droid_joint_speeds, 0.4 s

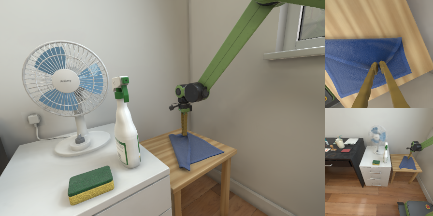R joints -1 61 138 1 89 -71, 885 24 58, 1 2 -100, 95 -31 0, 4. Torso joints 49. Camera 264 587 422, 81 -54 -23, -57 -82 -6

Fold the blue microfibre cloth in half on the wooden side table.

[0.01, 0.08, 0.07, -0.03, 0.01, -0.10, 0.94, 0.000]
